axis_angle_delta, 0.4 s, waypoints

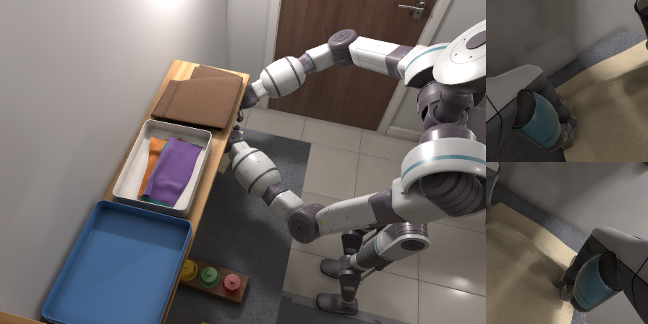R 761 -299 19, 1 4 -100, 100 -4 1, 0, tips 20 47 152, 28 58 153, 6 56 152. L 771 -110 20, 2 -3 -100, -100 4 -2, 0, tips 20 -47 151, 30 -58 153, 7 -55 151. Base. Camera 420 898 1522, 10 -57 -82, -97 -23 4

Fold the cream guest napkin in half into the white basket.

right position: 0.0 -0.1 0.0; rotation: 0.34 -0.94 0.01 0.5; thumb: 0.5 2.5 -1.0; index: 0.1 -1.8 -0.8; middle: 0.0 -0.4 -0.3
left position: 0.0 0.0 0.2; thumb: 0.4 -2.4 -1.0; index: -0.2 1.7 -0.8; middle: 0.0 0.4 -0.2
base: 0.0 0.0 0.0
